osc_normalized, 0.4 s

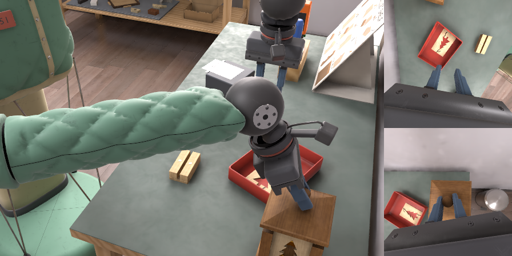R 977 56 984, 41 29 -87, 58 -81 0, 23. L 772 246 1024, 0 0 -100, -94 -35 0, 32. Camera 1154 -430 1511, -53 58 -62, 74 67 0

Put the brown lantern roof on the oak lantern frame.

[-0.002, 0.006, -0.004, 0.000, 0.000, 0.000, 0.17, 0.000, 0.000, 0.000, 0.000, 0.000, 0.000, 0.41]
